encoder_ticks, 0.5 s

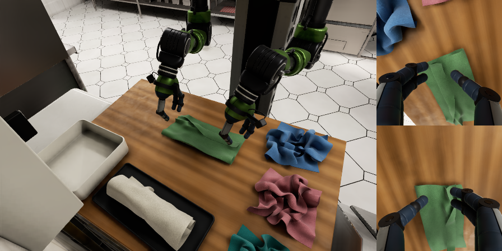R joints -16 1 115 -13 -78 -162, 507 -122 67, -1 0 -100, -100 7 1, 39, tips 0 -29 146, 12 27 147, -12 28 147. L joints -10 2 114 12 -79 162, 512 124 67, 0 2 -100, 87 -50 -1, 39, tips 0 29 146, 12 -27 147, -12 -28 147. Torso joints 686. Base. Camera 960 251 600, -57 -39 -72, -50 87 -7
1863,2063,3356,1900,1155,208,39,0,-29,146,12,27,147,-12,28,147,1933,2071,3347,2184,1155,3888,39,0,29,146,12,-27,147,-12,-28,147,686,0,0,2048

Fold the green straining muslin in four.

1883,2147,3200,1938,1184,185,39,0,-28,146,12,27,147,-12,28,147,1919,2163,3181,2127,1194,3970,39,0,28,146,12,-27,147,-12,-28,147,686,0,0,2048
